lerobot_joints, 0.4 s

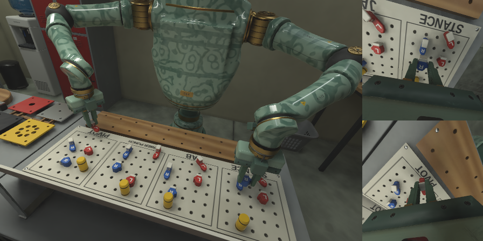R joints 89 64 -110 113 100 -80 12, 397 -314 899, 0 1 -100, -90 44 1, 14. L joints 88 47 -103 93 108 -84 72, 487 266 907, -1 0 -100, 1 100 0, 26. Torso joints 370. Base. Camera 853 128 1326, -80 -16 -58, -25 96 8
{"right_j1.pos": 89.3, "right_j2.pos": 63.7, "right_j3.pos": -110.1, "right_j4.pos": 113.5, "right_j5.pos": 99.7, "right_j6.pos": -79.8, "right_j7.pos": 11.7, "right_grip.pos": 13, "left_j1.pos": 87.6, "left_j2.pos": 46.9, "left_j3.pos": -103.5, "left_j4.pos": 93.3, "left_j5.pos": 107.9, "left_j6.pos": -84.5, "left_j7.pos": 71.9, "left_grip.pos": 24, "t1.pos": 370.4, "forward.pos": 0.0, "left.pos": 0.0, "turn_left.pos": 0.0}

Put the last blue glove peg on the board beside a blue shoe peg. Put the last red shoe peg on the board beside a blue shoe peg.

{"right_j1.pos": 87.1, "right_j2.pos": 64.4, "right_j3.pos": -108.0, "right_j4.pos": 106.5, "right_j5.pos": 101.0, "right_j6.pos": -78.3, "right_j7.pos": -14.0, "right_grip.pos": 0, "left_j1.pos": 84.3, "left_j2.pos": 40.9, "left_j3.pos": -101.9, "left_j4.pos": 81.2, "left_j5.pos": 107.9, "left_j6.pos": -82.5, "left_j7.pos": 65.3, "left_grip.pos": 0, "t1.pos": 370.4, "forward.pos": 0.2, "left.pos": 0.1, "turn_left.pos": 0.0}
